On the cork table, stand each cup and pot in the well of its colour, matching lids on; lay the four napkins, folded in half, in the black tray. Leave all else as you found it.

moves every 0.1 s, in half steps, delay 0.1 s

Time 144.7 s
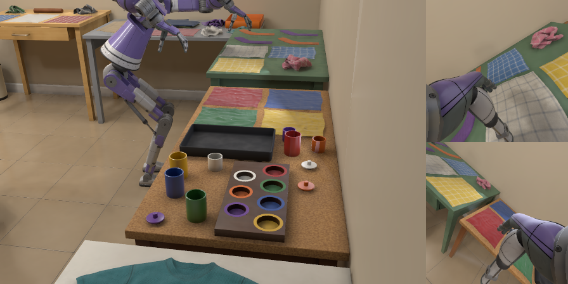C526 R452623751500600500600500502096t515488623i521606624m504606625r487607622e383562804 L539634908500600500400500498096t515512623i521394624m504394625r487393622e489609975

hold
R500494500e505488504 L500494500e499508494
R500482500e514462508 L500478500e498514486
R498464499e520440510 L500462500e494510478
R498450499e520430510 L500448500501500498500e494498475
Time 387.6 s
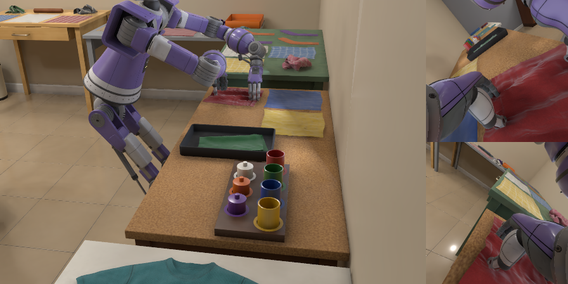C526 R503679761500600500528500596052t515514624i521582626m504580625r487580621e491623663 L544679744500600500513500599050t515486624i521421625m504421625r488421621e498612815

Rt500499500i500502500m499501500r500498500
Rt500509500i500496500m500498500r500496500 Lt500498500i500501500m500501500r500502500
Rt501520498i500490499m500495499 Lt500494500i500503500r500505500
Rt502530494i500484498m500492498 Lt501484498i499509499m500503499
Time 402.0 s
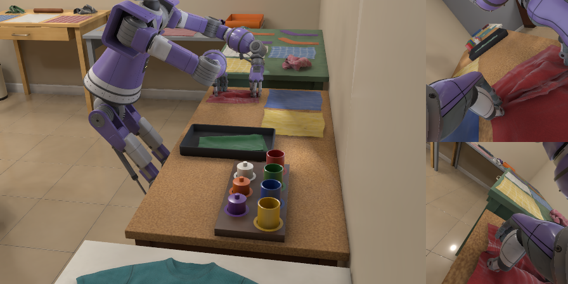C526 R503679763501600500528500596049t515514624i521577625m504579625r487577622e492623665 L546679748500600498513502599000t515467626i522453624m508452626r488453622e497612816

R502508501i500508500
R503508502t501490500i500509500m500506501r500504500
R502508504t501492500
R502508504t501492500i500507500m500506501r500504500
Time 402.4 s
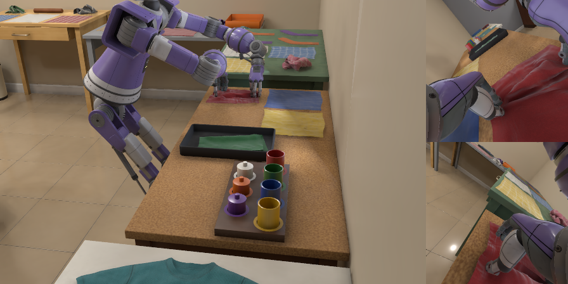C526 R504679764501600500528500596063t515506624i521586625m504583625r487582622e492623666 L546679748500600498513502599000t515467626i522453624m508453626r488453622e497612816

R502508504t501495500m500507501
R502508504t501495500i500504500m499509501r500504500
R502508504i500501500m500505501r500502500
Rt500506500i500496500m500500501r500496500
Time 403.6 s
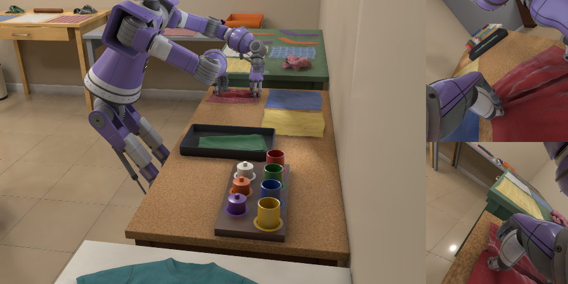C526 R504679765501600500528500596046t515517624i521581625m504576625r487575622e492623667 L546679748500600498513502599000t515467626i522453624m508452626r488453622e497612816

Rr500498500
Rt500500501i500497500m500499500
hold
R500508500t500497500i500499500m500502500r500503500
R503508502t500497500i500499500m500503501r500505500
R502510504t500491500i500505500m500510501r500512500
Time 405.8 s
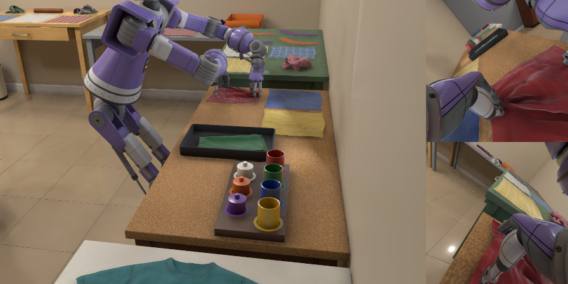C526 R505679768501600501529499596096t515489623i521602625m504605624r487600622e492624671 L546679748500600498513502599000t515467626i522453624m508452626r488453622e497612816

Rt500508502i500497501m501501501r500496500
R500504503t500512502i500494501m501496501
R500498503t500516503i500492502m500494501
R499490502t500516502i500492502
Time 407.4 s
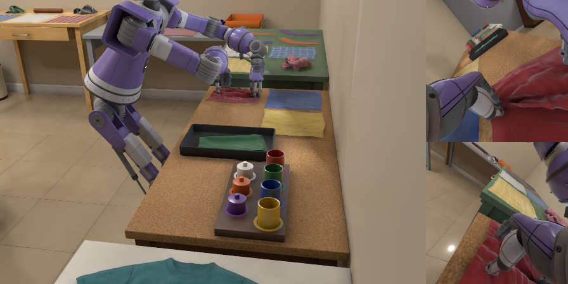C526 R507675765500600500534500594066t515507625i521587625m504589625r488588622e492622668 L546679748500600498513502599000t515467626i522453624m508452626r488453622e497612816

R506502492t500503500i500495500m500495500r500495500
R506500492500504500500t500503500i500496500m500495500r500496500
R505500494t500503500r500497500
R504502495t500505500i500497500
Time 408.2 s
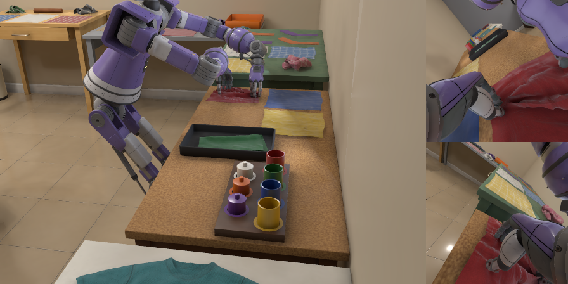C526 R508676763500600500537500593053t515513625i521580625m504581626r488581622e492623666 L546679748500600498513502599000t515467626i522453624m508452626r488453622e497612816

R500510500
R500510500e500498500
R500510500
R502508501
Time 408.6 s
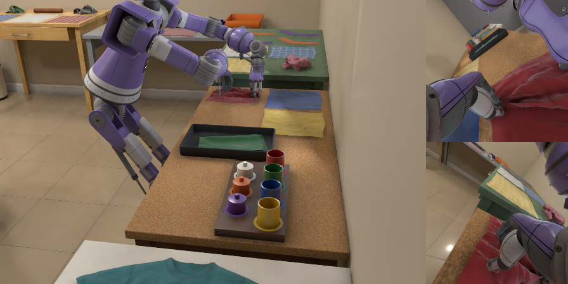C526 R508678763500600500537500593053t515513625i521581625m504580626r488581622e491623666 L546678748500600498513502599000t515467626i522453624m508452626r488453622e497612816

R500510500
R500508500m500501500
Rt500501500
hold
R501508498
hold
Rt500505500i500496500m500496500r500495500
Ri500495500m500495500
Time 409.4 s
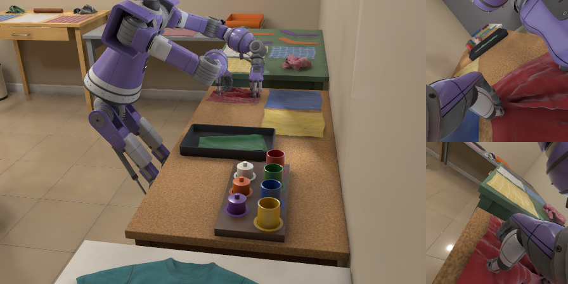C526 R508679764500600500537500593054t515512625i521581625m504580625r488581622e491623667 L546679748500600498513502599000t515467626i522453624m508452626r488453622e497612816

Ri500495500r500495500
Ri500495500m500495500r500495500
Ri500495500m500495500r500495500
Rt500505500i500495500m500495500r500495500
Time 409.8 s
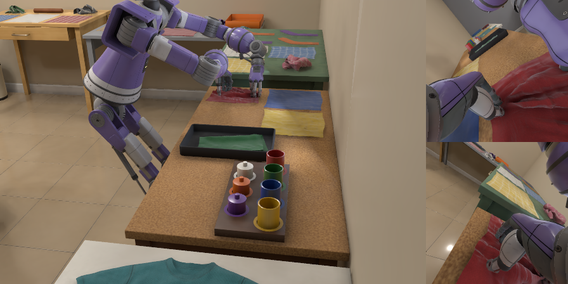C526 R508679764500600500537500593048t515512625i521576626m504575625r488575622e491623667 L546679748500600498513502599000t515467626i522453624m508452626r488453622e497612816

Rt500501500i500494500m500495500r500494500
Rm500495500r500494500
Ri500494500m500495500r500494500
Ri500493500m500495500r500494500
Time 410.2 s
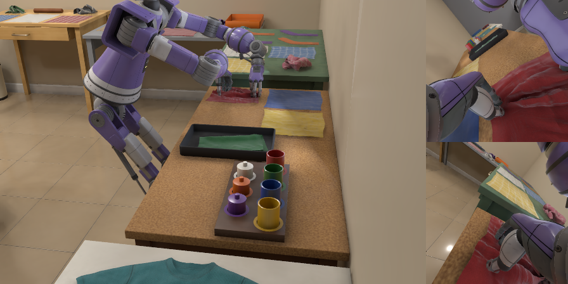C526 R508679764500600500537499593044t515511625i521573626m504567625r488567622e491623667 L546679748500600498513502599000t515467626i522453624m508452626r488453622e497612816

R500510497500500500500m500495500r500494500
R500510497i500492499m500495500r500494500
Ri500490499m500495500r500494500
Rm500495500r500494500
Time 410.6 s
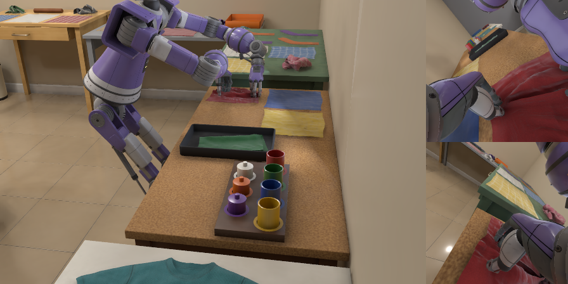C526 R508679764501600501537499593039t515512625i521568626m504562625r488561622e491624667 L546679748500600498513502599000t515467626i522453624m508453626r488453622e497612816

Ri500494500m500495500r500494499
Ri500493500m500495500r500494499
Ri500493499m500495500r500494500
Ri500497499m500495500r500495500
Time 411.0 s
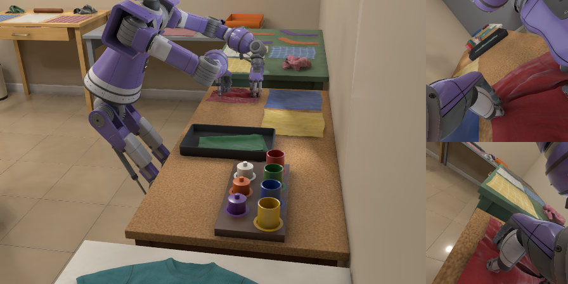C526 R509679764501600501537498593033t515512625i521564627m504556625r488553621e491624667 L546679748500600498513502599000t515467626i522453624m508452626r488453622e497612816

Rm500495500r500495500
Rm500495500r500496500
Rm500495500
Rt501515499i500495499m500498499r500502500
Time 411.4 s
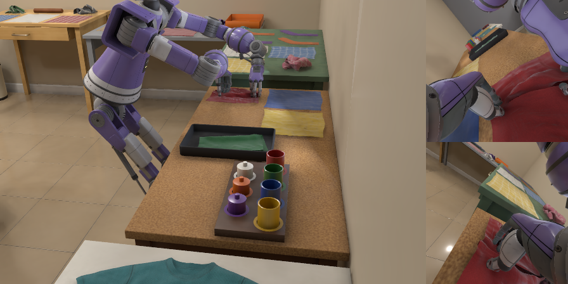C526 R508679764501600501537499593027t515513624i521561625m504550625r487548622e491624667 L546679748500600498513502599000t515467626i522453624m508452626r488453622e497612816

Rt502527495i500488496m501495497r500502500
Rt503538490i499482493m501492495r500501500
Rt503535489i499484494m501492496r500498500
Rm501491497
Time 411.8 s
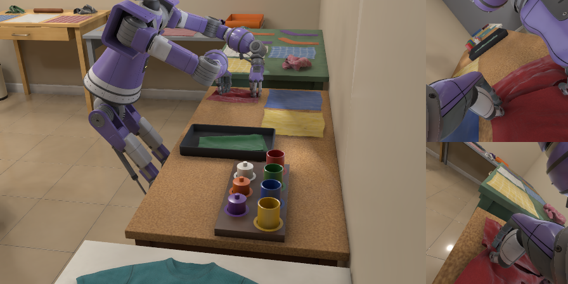C526 R508679763500600500537500593002t516532622i520550622m504546623r488549622e491624667 L546679748500600498513502599000t515467626i522453624m508453626r488453622e497612816

Rt502523492i499488496
Rt502524491i499487495
Rt502525491i500485495
Rt501523491i502483493m500493496
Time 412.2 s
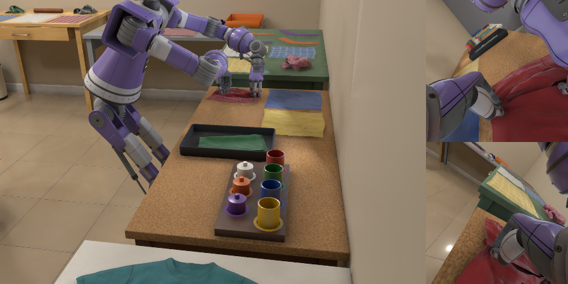C526 R509679764501600500537499593000t517536622i517551624m505544624r488547622e491624667 L546679748500600498513502599000t515467626i522453624m508452626r488453622e497612816

hold
Rt501523490i502482492
hold
Rt500523490
R497506498 L498506499
R497500498 L498500499
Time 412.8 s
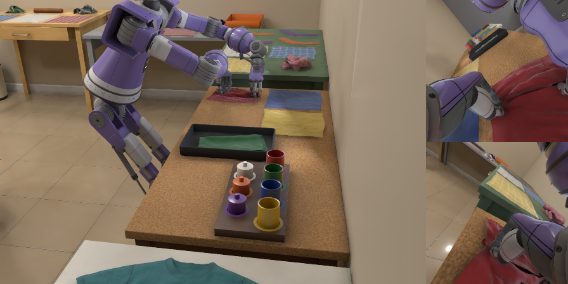C526 R509679764501600501537499593000t519537622i520550625m507544624r488547622e491624667 L546678748500600498513502599000t515467626i522453624m508452626r488453622e497612816

R497492498 L498494499
R497484498i499482492 L500486500
R497478498 L500478500m497510494
R497476498m499498498 L500476500
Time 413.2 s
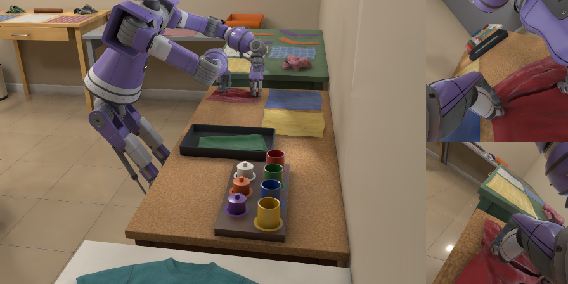C526 R508677763501600500537499593000t517541621i521551626m506540622r488547622e492623666 L545677748500600498513502599000t515467626i522453624m508452626r488453622e497611816

R498476496i498481491 L500476500
R498474496500498500500 L500476500
R498472493500496500500t502517492 L501474498
R494466491500494500500 L504468498500498500500e504480505
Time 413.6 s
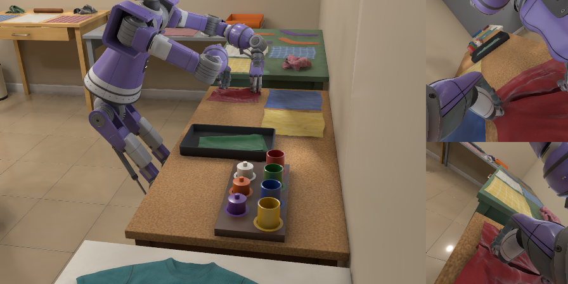C526 R508672763501600500536499593000t516543620i522549625m505540621r488547622e493621665 L545672748500600498513502599000t515467626i522453624m508452626r488453622e496610818

R494462488500492500500i497484492m500502500r500504500 L505462496503498500500
R495458486500492500500 L504458498503498500500
R495456484499492502500 L504456495502498501500
R496456482499490502500t501510495i498487494m500502501e512464484 L505456494502496501500
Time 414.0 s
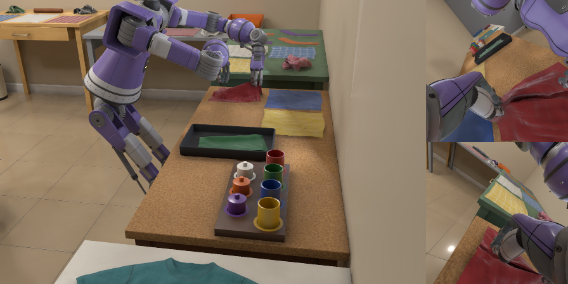C526 R507664760501600501531499595000t516544620i522550625m505542621r488550622e494617662 L546663747500600499512501599000t515467626i522453624m508452626r488453622e497606818

R496458479500490500500t500502499i499492497m499504503 L507458488
R497460473500492500500t499493501i499498499m499507503 L506458479501496498500
R498464466500494500500t498489502i498501500m499507503 L504462468501496498500
R499468457500494500500 L504468461500496500500
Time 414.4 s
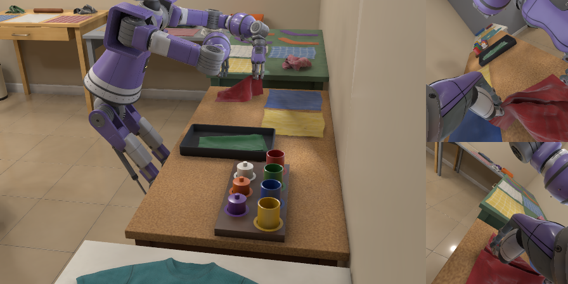C526 R506655755501600500525499597000t516541620i523550625m504545623r488551622e496610657 L547654744500600500509500600000t515467626i522453624m508452626r488453622e499602818

R500472450 L505472454500496500500
R502474447499496502500t500506498i499495498m500498499 L504474448500494500500
R502476447499496502500t500499502i499502501m500501501 L504476448500494500500e524486471
R502478447499496502500t500499502i500502501 L505476449500496500500
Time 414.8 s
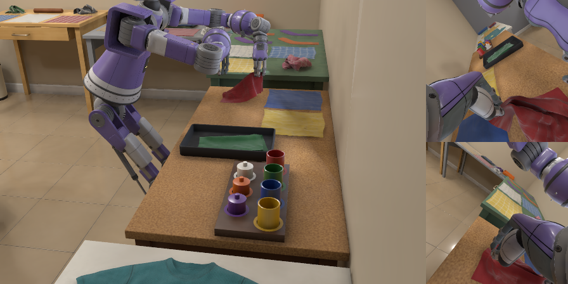C526 R506649745500600500522500598000t515536621i522548624m504548624r488551622e494606648 L548649734500600500506500600000t515467626i522453624m508452626r488453622e503601813

R502478447500496500500t500498502i500503501 L504478451500496500500
R503478450t500502501 L502480454500496500500
R502482457500496500500t500503501 L503482460500496500500
R501486468t500504501i499499500 L503486470
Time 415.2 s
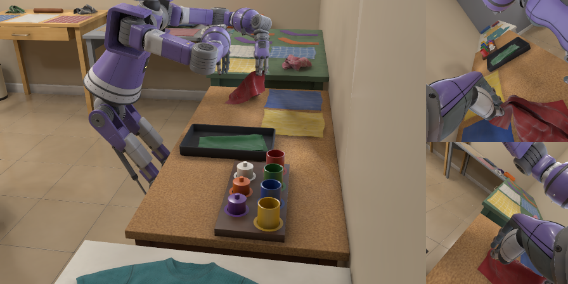C526 R506644734501600501520499598000t515535624i522551626m504550625r488551622e491603638 L549644725500600500503500600000t515467626i522453624m508452626r488453622e507599807

R501490476t500505500 L502490477500498500500
R502492481t500505500e494486485 L502492484
R501494486t500505500 L501494488
Rt502512496i500493497m501497499
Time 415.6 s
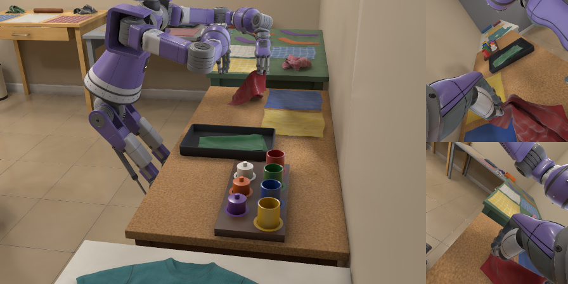C526 R507642729500600500519500598000t514539625i521551626m504550625r488551622e488601633 L549642720500600500501500600000t515467626i522453624m508452626r488453622e509598803

Rt503519492i499488495m501495497
Rt502517493i499489496
R500500500t502513495i499491496m500497498 L500500500
Rt501504499i499496498m500499500
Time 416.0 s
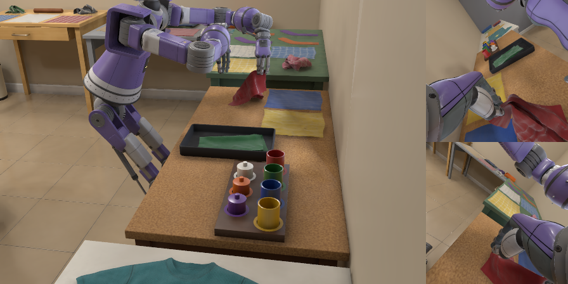C526 R506642729500600500519500598000t514543623i521551626m505549624r488551622e488600632 L550642720500600500501500600000t515467626i522453624m508452626r488453622e510598803

Rt501501499i500498499m499500500
Rt501500499i500501500
hold
Rt501503499i500501500
